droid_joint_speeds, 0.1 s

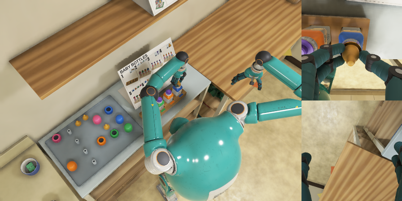R joints 84 146 -58 135 128 -96 -26, 150 -429 282, 0 0 -100, 75 66 0, 126, tips 0 -75 146, 12 74 147, -12 74 147. L joints 110 4 -79 56 -76 87 -5, 425 -174 147, -3 -2 -100, 20 -98 1, 21, tips 0 19 146, 12 -18 146, -12 -18 147. Torso joints 486. Base. Camera -221 445 1453, 41 -27 -87, -52 -85 2

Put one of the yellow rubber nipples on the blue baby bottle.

[0.01, 0.01, 0.00, 0.00, 0.00, 0.00, 0.00, 0.00, 0.000, 0.000, 0.000, 0.000, 0.000, 0.000, 0.000, 0.000, 0.000, 0.02, 0.01, 0.02, 0.01, 0.01, 0.02, 0.01, 0.85, 0.000, 0.054, 0.021, 0.000, -0.035, 0.007, 0.000, -0.034, 0.006, 0.000, 0.000, 0.000, 0.00]
